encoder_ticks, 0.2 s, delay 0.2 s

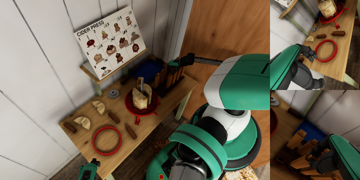R joints 10 66 -21 113 43 -57 35, 470 -331 224, 0 0 -100, 100 1 0, 5, tips 15 35 124, 23 54 125, 7 54 125, -10 40 58, -21 41 53. L joints 72 111 -97 99 144 -50 -89, 302 499 261, 9 -8 -99, -68 72 -12, 58, tips 15 -10 124, 24 -83 125, 6 -83 125, -10 -40 66, -21 -39 60. Torso joints 342. Base. Camera 38 474 1168, 43 -42 -80, -71 -71 -1
2162,2796,1811,3332,2532,1402,2448,5,15,35,124,23,54,125,7,54,125,-10,40,58,-21,41,53,2865,3316,944,3178,3688,1477,1031,58,15,-10,124,24,-83,125,6,-83,125,-10,-40,66,-21,-39,60,342,0,0,2048

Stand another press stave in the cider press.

2318,2778,1821,3365,2612,1232,2424,0,17,51,118,22,46,122,5,46,121,-10,41,57,-21,42,51,2866,3315,944,3177,3688,1476,1031,58,15,-11,124,24,-83,125,6,-83,125,-10,-40,66,-21,-39,59,342,0,0,2048
